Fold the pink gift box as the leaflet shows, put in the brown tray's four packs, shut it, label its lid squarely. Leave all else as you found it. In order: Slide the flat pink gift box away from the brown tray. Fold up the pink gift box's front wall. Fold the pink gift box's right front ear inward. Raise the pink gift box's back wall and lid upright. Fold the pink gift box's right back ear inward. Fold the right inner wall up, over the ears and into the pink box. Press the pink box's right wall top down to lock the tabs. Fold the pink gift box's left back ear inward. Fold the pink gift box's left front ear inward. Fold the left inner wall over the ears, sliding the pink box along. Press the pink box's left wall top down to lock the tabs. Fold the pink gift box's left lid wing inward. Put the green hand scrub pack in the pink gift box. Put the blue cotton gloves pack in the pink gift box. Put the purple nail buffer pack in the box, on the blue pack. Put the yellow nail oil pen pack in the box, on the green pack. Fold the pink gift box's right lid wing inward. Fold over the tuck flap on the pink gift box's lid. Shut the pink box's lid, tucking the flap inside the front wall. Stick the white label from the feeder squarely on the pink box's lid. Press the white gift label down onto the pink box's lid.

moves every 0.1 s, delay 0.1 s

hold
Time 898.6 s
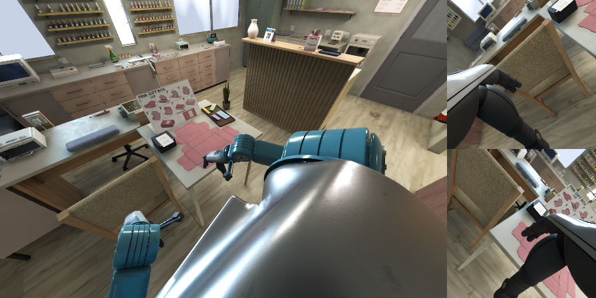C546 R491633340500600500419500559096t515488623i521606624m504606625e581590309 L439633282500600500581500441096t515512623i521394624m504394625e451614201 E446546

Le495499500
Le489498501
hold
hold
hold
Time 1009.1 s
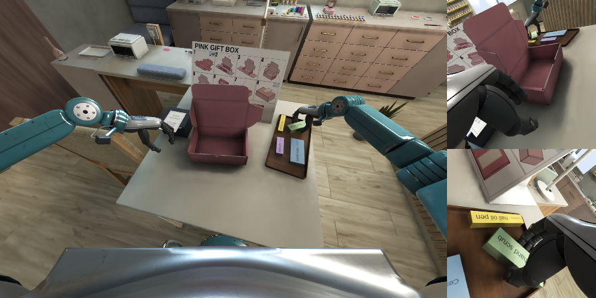C556 R587631368500600500468500595046t515516625i521577625m504578626e607572276 L446609324526595482424508435037t515479624i521428626m504427625e374561260 E500556

Rt500505500i500495500m500494500
Rt500504500i500495500m500494500
Rt500504500i500495500m500494500
Rt499500500i500495500m500499500
Rt500504499i500499499m500499499
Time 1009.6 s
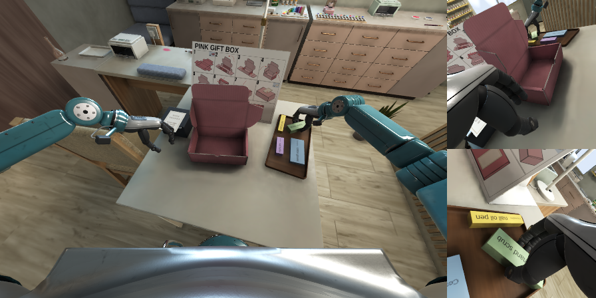C556 R587631368500600500468500595034t515521625i521570626m504569626e607572276 L446609324526595482424508435037t515479624i521428626m504427625e374561260 E500556

Rt501509498i500497499m500498498
Rt501512497i499495498m500496498
hold
Ri499493499m500495499
Rt500510498i500493499
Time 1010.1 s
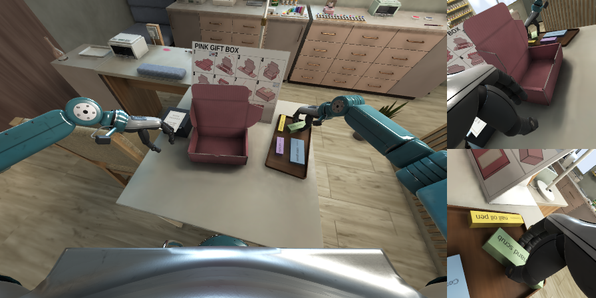C556 R587631368500600500468500595032t516523624i521569625m504570625e607572276 L446609324526595482424508435037t515479624i521428626m504427625e374561260 E500556

R500498500
R500495500
R500486500
R500474498
R499467489
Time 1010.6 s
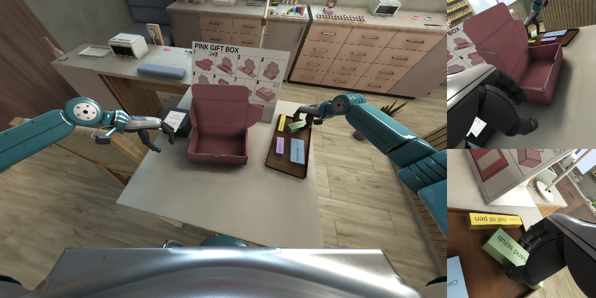C556 R587629368500600500468500595031t515523624i521569625m504569625e607571276 L446609324526595482424508435037t515479624i521428626m504427625e374561260 E500556

R497467476
R491472465500496500500
R480479460500491501500
R468485460499485501500
R459490462499480500500
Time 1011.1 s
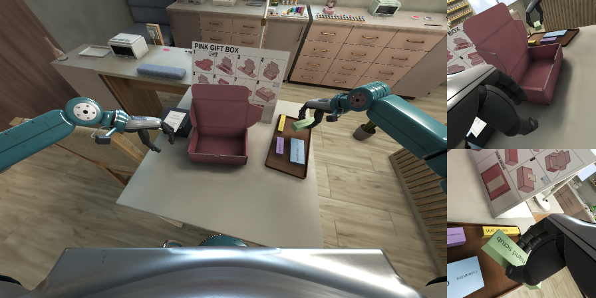C556 R583614356500600501463499593031t515523624i521569625m504569625e618565266 L446609324526595482424508435037t515479624i521428626m504427625e374561260 E500556

R453491464499477500500
R452492465499476501500e501497500
R451493469499476501500
R449494475499477500500
R446496483499477500500
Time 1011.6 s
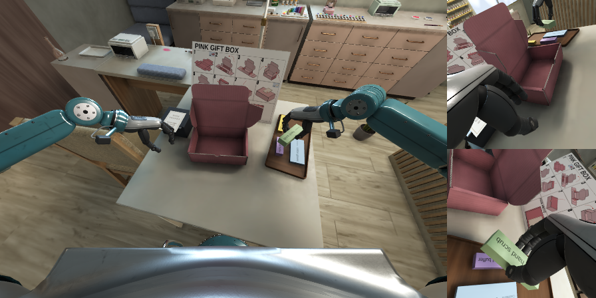C556 R560609337500600501431500572031t515523624i521569625m504569625e620564263 L446609324526595482424508435037t515479624i521428626m504427625e374561260 E500556

R445497491500477501500
R444499498500478501500
R443499504500478500500
R442500507500478500500
R442500508500478500500
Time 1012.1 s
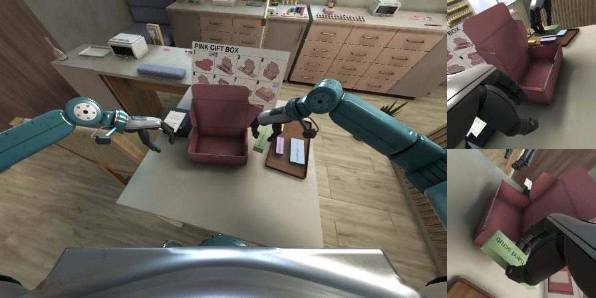C556 R532608333500600500408500539031t515523624i521569625m504569625e606570278 L446609324526595482424508435037t515479624i521428626m504427625e374561260 E500556

R448501506500480500500
R459500505500485500500
R474500503500491500500
R489499502500496501500
R498500500
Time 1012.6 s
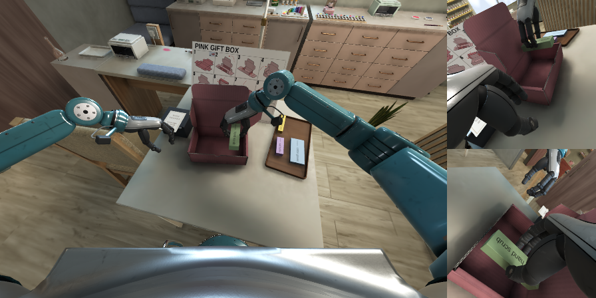C556 R508608336501600500400501509031t515523624i521569625m504569625e585570291 L446609324526595482424508435037t515479624i521428626m504427625e374561260 E500556

hold
hold
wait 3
R501500501
hold
hold
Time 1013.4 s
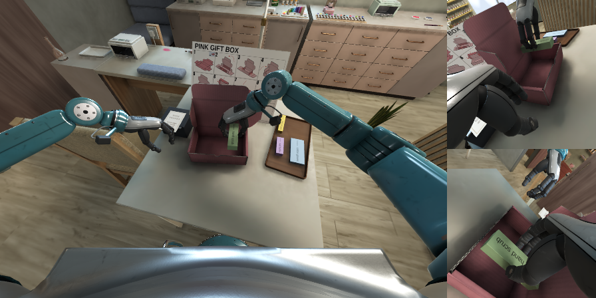C556 R508608336500600500400500508031t515523624i521569625m504569625e585571291 L446609324526595482424508435037t515479624i521428626m504427625e374561260 E500556

hold
R500506500500499500500
R500513501
R499522502500499500500e498505499
R499527502500499500500
R500530502
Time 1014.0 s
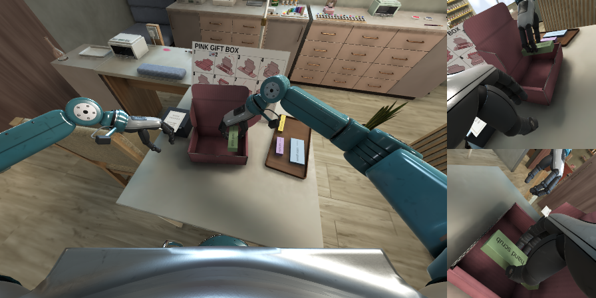C556 R508613337500600500400500507031t515523624i521569625m504569625e584572291 L446609324526595482424508435037t515479624i521428626m504427625e374561260 E500556

R500530501
R500526501
R500521500
R500514500
R500509500
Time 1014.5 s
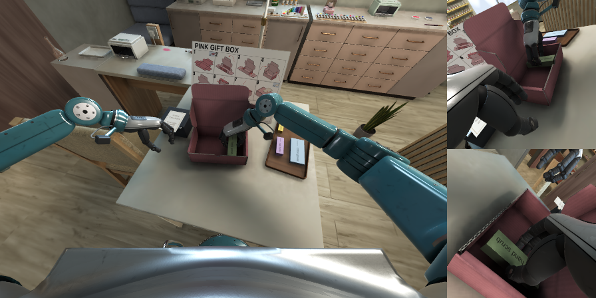C556 R507627338500600500400500506031t515523624i521569625m504569625e582577289 L446608324526595482424508435037t515479624i521428626m504427625e374561260 E500556

R500504500
hold
hold
Rt500507499i500495499m500497499
Rt500502500i500498500m500499500
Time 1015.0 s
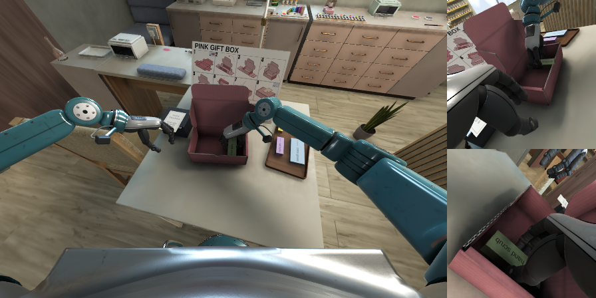C556 R507629337500600500400500506031t515523624i521569625m504569625e581578288 L446608324526595482424508435037t515479624i521428626m504427625e374561260 E500556

Rt500499500i500501500m500501500
Rt500499500i500502500m500502500
Rt500499500i500502500m500502500
Rt500498500i500503500m500503500
Rt500495500i500506500m500507500
Rt500489500i500511500m500511500
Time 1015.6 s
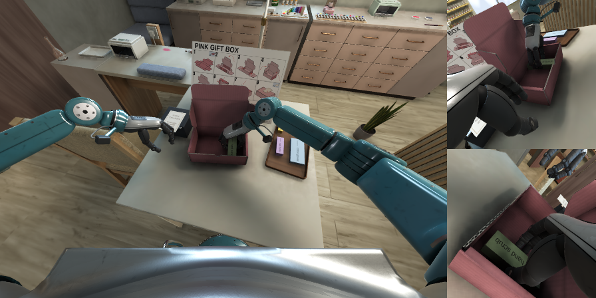C556 R508629337500600500400500506038t515520624i521573626m504572625e581578288 L446608324526595482424508435037t515479624i521428626m504427625e374561260 E500556

Rt500485500i500515500m500515500
Rt500488500i500513500m500513500
Rt500492500
Rt500495500
hold
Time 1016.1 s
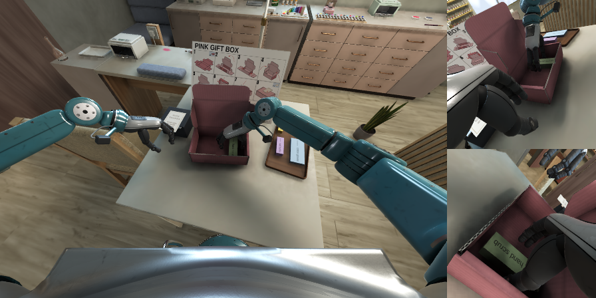C556 R508629337500600500400500506071t515504625i521590626m504590626e581578288 L446608324526595482424508435037t515479624i521428626m504427625e374561260 E500556

hold
hold
R500499500t501499500
R500495500
R498483498
R496471496t500500499
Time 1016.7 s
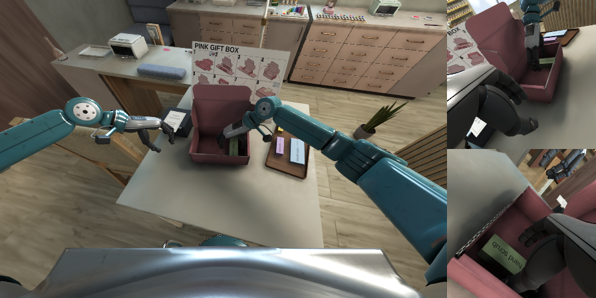C556 R507628337500600500400500506074t515502625i521590626m504590626e581578288 L446608324526595482424508435037t515479624i521428626m504427625e374561260 E500556

R497464494t500501500
R501464494t500502500
R515471494500501500500
R532481494500502500500
R548491495500503500500
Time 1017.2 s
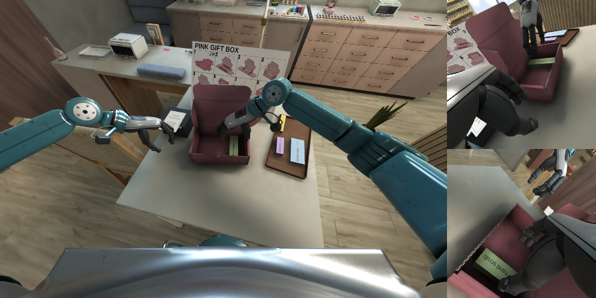C556 R511611334500600500400500507072t516503624i521590626m504590626e586572289 L446609324526595482424509435037t515479624i521428626m504427625e374561260 E500556

R558497495499503500500e542492477
R562499495499503500500
R562500494500503500500
R561502496500504500500
R561504499499505499500
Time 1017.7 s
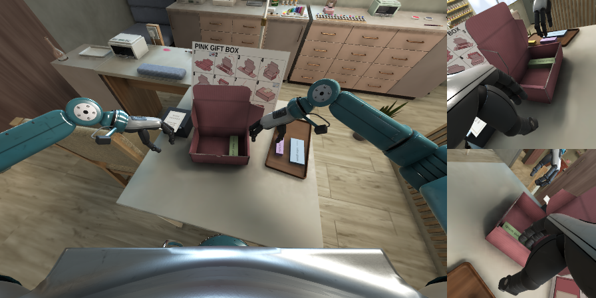C556 R541610332500600501401499513072t516503624i521590626m504590626e607569277 L446609324526595482424509435037t515479624i521428626m504427625e374561260 E500556

R561508503499506499500
R560511506500507500500
R555514508500507500500
R546517508500507499500
R528518505
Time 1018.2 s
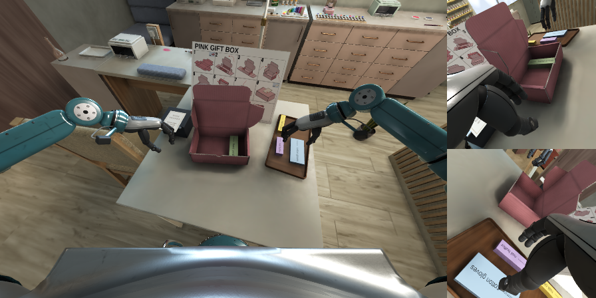C556 R571615334499600500403499525072t516503624i521590626m504590626e618566265 L446609324526595482424508435037t515479624i521428626m504427625e374561260 E500556

R511516502
R501510500
R499504500
hold
hold
hold
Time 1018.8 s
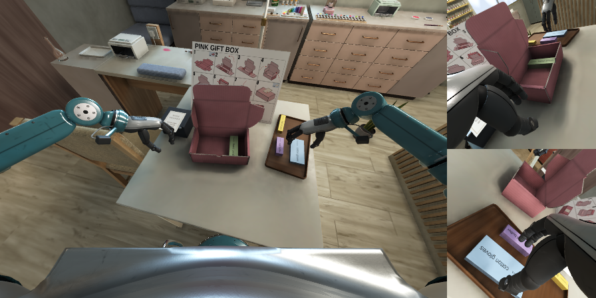C556 R576621335500600500404500527072t516503624i521590626m504590626e619567264 L446609324526595482424508435037t515479624i521428626m504427625e374561260 E500556

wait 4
R500506499t499501500e502498499
R500512498t500505500i500498500m500498500
R501518498t500502500i500499500
R501520498t500502500m500499500
R500516499t500506500i500496500m500497500
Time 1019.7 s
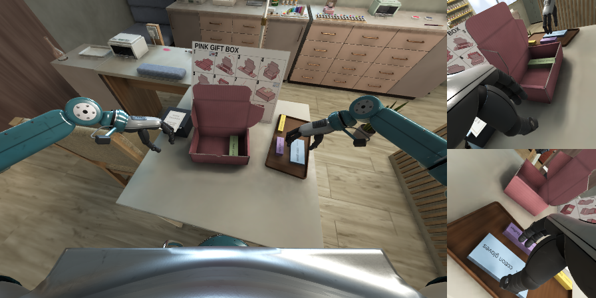C556 R576625334500600500404500527068t515506624i521589626m504589626e619567263 L446608324526595482424508435037t515479624i521428626m504427625e374561260 E500556

R498510500t500501500i499500500m500499500
R497506500t500499500i500499500m500499500
R498504500
R499504501
R499506501
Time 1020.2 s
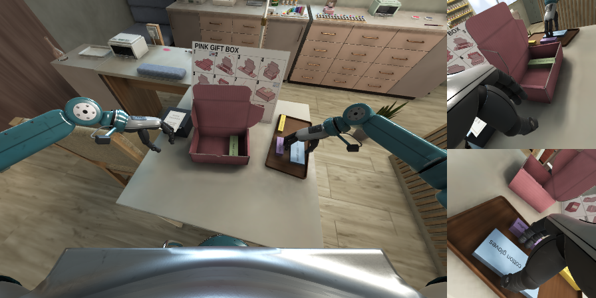C556 R575630334500600500404500527065t515507624i521587626m504588626e617570264 L446608324526595482424508435037t515479624i521428626m504427625e374561260 E500556

hold
R500504499
hold
hold
Rt500505500i500496500m500495500
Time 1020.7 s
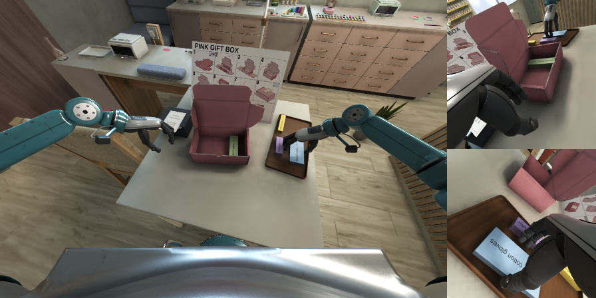C556 R575631335499600501404499527066t515507624i521587626m504587625e617570264 L446609324526595482424508435037t515479624i521428626m504427625e374561260 E500556

hold
Rt500505500i500496500m500495500
Rt500504500i500496500m500495500
Rt500504500i500495500m500495500
Rt500504500i500495500m500495500
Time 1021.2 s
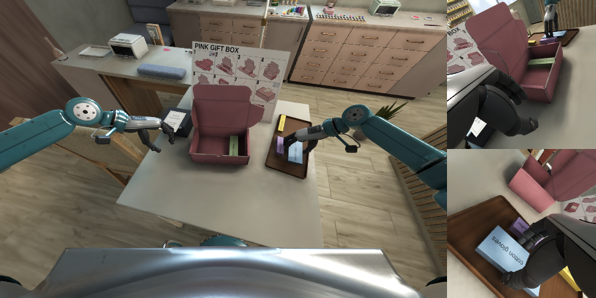C556 R575631335499600501404499527055t515512624i521582626m504582625e617570264 L446609324526595482424508435037t515479624i521428626m504427625e374561261 E500556

Rt500501500i500499500m500501500
R501503499499500499500t500506500i500498500m500501500
Rt500510499i500496499m500499500
Rt500511499i500494499
Rt500511499i500493499m500496500
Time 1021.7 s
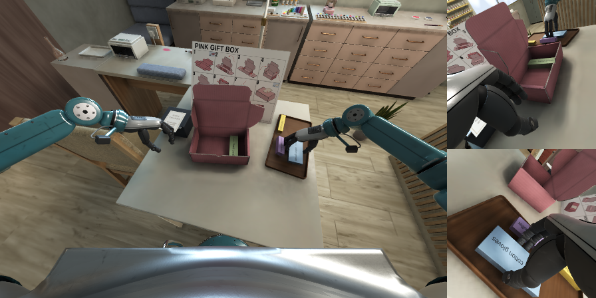C556 R575631334499600501404499527052t515514624i521580625m504581625e617570264 L446608324526595482424508435037t515479624i521428626m504427625e374561260 E500556

Ri500492500m500495500
Rm500496500
Rt501511499
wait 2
R500499500
R500492500
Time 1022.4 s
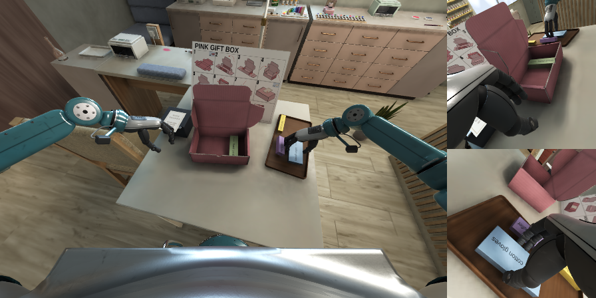C556 R575631334499600501404499527051t515514624i521579626m504580625e617570264 L446608324526595482424508435037t515479624i521428626m504427625e374561260 E500556

R498480499500502499500
R494469499500506500500
R484466498500514500500
R473469496499525499500
R463474494499532500500
